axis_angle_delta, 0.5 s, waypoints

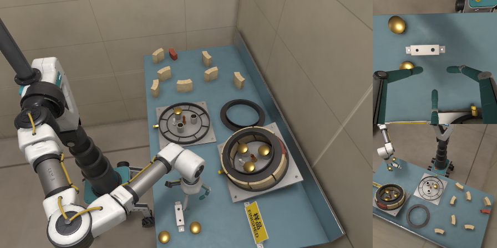R 501 -406 97, -1 1 -100, 54 84 1, 61, tips 0 -37 199, 32 19 200, -32 18 199. Base. Camera 448 -791 1086, 8 62 -78, 98 -18 -4

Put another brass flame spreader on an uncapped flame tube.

position: -0.4 -9.1 -4.7; rotation: -0.05 -0.03 -1.00 8.4; gripper: 6.1; thumb: 0.0 0.0 0.0; index: 0.0 0.0 0.0; middle: 0.0 0.0 0.0
